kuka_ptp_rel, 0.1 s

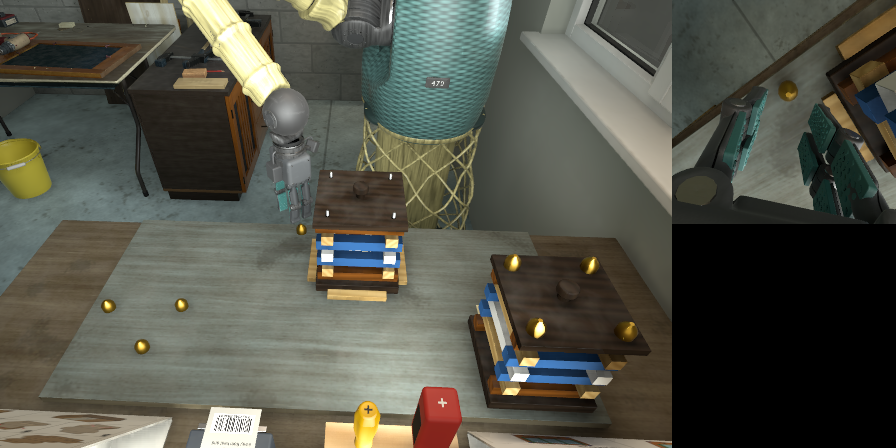R joints 142 51 20 129 -78 -53 -77, 556 -320 922, 0 0 -100, 75 67 0, 42. Torso joints 642. Base. Camera 1261 -150 1514, -74 -8 -67, -11 99 0

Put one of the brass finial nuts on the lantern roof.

PTP_REL {A1 -0.79, A2 -0.27, A3 -0.18, A4 -0.15, A5 -0.65, A6 0.72, A7 0.37}
